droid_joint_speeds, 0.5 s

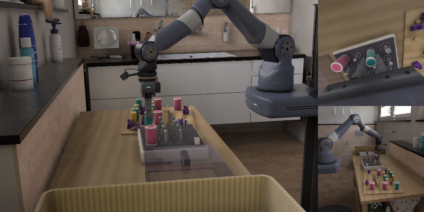R joints -19 59 59 0 61 19, 612 188 911, 1 0 -100, 0 -100 0, 29. Torso joints 555. Base. Camera 703 1532 1256, -9 -97 -23, -99 10 -3

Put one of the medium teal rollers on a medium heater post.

[0.00, 0.07, -0.01, 0.00, -0.06, 0.00, 0.79, 0.000, 0.000, 0.000, 0.000]
